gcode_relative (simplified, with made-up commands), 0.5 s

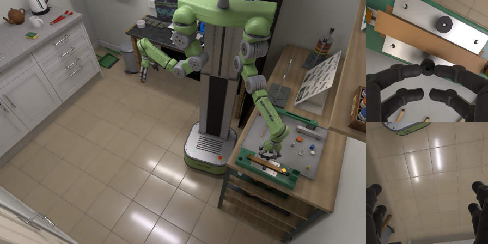R 22 -514 143, 0 0 -100, 95 -31 0, 126, tips 18 -74 147, 18 74 147, -18 74 147, -18 -74 147. L 416 427 87, 0 0 -100, 21 -98 0, 14, tips 19 16 131, 18 -15 131, -18 -11 130, -18 11 130. Base. Camera 1246 241 1341, -57 -24 -79, -34 94 -4

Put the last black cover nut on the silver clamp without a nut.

T2 G91 G1 X0.1 Y1.9 Z-3.7 A-0.5 B-0.4 C0.4 S0.0
